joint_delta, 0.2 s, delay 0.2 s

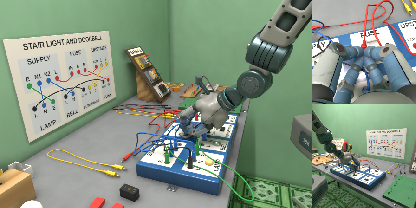R joints -62 112 25 136 0 -30 135, 439 -210 73, 48 -58 -66, -84 -10 -53, 3, tips 0 -13 157, 12 0 158, 0 9 160, -9 0 159. Torso joints 572. Base. Camera 651 449 396, -16 -93 -33, -98 18 -5

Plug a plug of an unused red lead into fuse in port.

R498499502506503492504497t500513493i478500487m500475484r523500485 B500500500
